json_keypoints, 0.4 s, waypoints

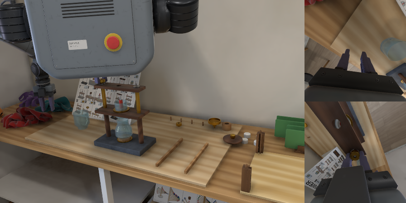R 365 85 309, 0 0 -100, -67 74 0, 27. L 500 400 143, -1 0 -100, 2 -100 0, 35. Base. Camera -848 -170 611, 94 3 -33, 1 -100 -7
{"right": {"points": [364.5, 84.7, 428.5, 380.4, 67.2, 308.5, 348.9, 102.3, 308.5]}, "left": {"points": [500.7, 399.3, 262.7, 500.6, 372.0, 142.6, 499.7, 427.5, 142.8]}, "base": [0.0, 0.0, 0.000]}

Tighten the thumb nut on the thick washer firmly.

{"right": {"points": [366.3, 78.6, 428.4, 364.1, 58.1, 308.4, 368.8, 99.0, 308.4]}, "left": {"points": [500.8, 399.2, 263.1, 500.6, 372.0, 143.0, 499.8, 427.4, 143.2]}}
